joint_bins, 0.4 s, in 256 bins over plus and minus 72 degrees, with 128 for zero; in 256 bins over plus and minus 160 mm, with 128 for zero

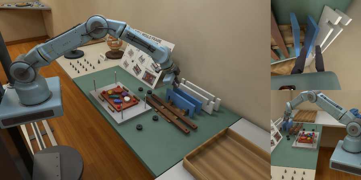R joints 11 58 -11 64 10 33 14, 790 -202 125, 50 -13 -86, 69 66 30, 25. Torso joints 510. Base. Camera 265 -961 657, 29 78 -55, 94 -35 0

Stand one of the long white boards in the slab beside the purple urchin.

128 128 128 130 159 124 171 90 128 128 128 128
